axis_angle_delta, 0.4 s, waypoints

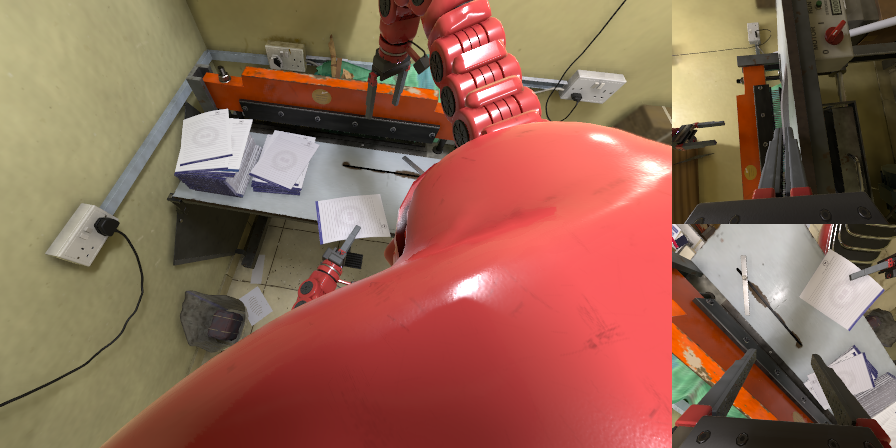R 540 -466 259, 0 0 -100, 0 100 0, 80. L 363 -270 23, 41 -91 -7, -2 6 -100, 2. Camera 134 -38 733, 36 -24 -90, -56 -83 0

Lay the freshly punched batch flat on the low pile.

right position: 0.0 0.0 0.0; rotation: -0.46 -0.84 -0.29 0.1
left position: 2.0 -0.6 6.0; rotation: -0.01 -0.10 1.00 7.1; gripper: 0.0
